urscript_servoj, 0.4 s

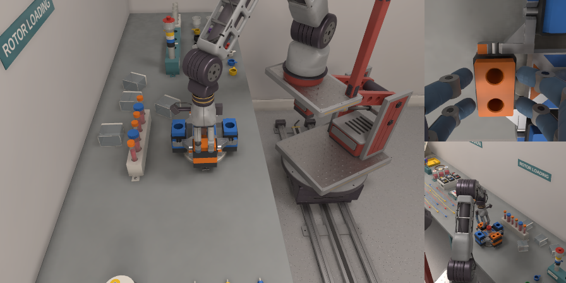R joints -20 36 97 0 47 135, 843 202 115, 0 0 -100, -41 -91 0, 44, tips 18 -30 146, 18 30 147, -18 30 146, -18 -30 147. Torso joints 376. Base. Camera 1157 858 785, -34 -65 -68, -89 46 0
servoj([-0.3551, 0.6329, 1.6912, -0.0058, 0.8180, 2.3566])
rq_move(166)
set_thumb([0.018, -0.030, 0.146])
set_index([0.018, 0.030, 0.147])
set_middle([-0.018, 0.030, 0.146])
set_ring([-0.018, -0.030, 0.147])
set_torso([0.376])
set_base([0.000, 0.000, 0.0000])

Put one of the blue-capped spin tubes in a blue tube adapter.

servoj([-0.2703, 0.6532, 1.5207, 0.0012, 0.9721, 1.9076])
rq_move(204)
set_thumb([0.018, -0.021, 0.145])
set_index([0.018, 0.016, 0.145])
set_middle([-0.018, 0.017, 0.144])
set_ring([-0.018, -0.017, 0.145])
set_base([0.000, 0.000, -0.0001])
